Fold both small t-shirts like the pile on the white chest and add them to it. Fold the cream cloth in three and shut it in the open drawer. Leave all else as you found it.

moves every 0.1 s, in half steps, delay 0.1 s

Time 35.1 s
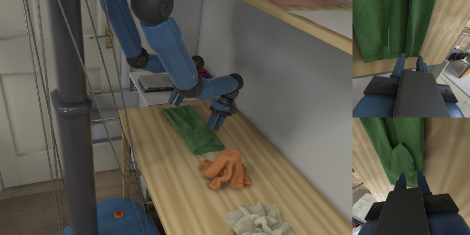C531 R555709569472595487586531539032e520632520 L511711623459589480419454463032e467641597

R511472506506500483500 L509470504509500482500
R509470505508500484503 L506468502509500482503
R507470505508500484500 L506468502509500482500
R507470505506500485500 L506470502508500484500
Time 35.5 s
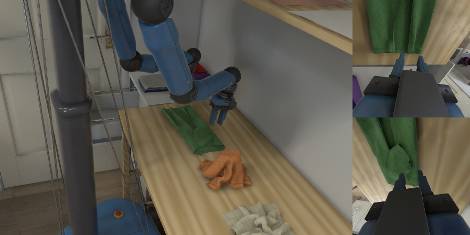C531 R557703570484599493590517541035e515636516 L513704624472595487413469461035e461644593

R505476504504500489500 L504476501507500488500
R506484502505500493500 L504484501504500491500
R504492501503500497500 L502492501502500494500
R502498501501500498500
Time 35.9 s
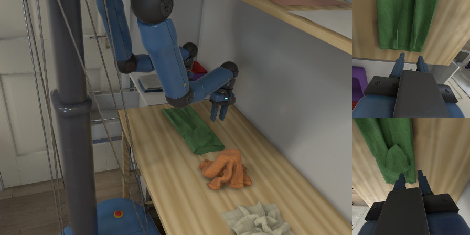C531 R559698571492600496591509541035e511639513 L514699624481598491411479460035e456645590

L500500500
hold
R499498502 L500498500500498500500
R494494511500492500500 L496494499501492498500
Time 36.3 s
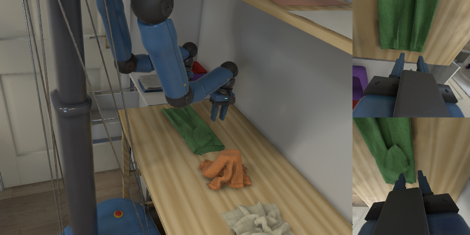C531 R559698571493600496591508541035e511639512 L514699624481598491411479459035e456645590

R488488519500484500503 L494488498500484496503
R484482530501476498500 L493484495500476496500
R481478540499470497500 L491480495500468494500
R478478541499468497500 L489476494501466492500
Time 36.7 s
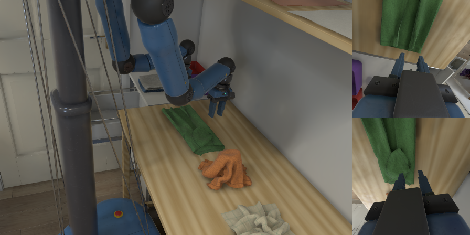C531 R556695576494600495584507554038e511638515 L513696624486598489417482447038e454646589

R478478541501466498500 L489476494500466494500
R478478541501466498500 L491476495500466494500
R480476542499468497500 L491478495500466494503
R480478542499468497503 L491478495500468494500
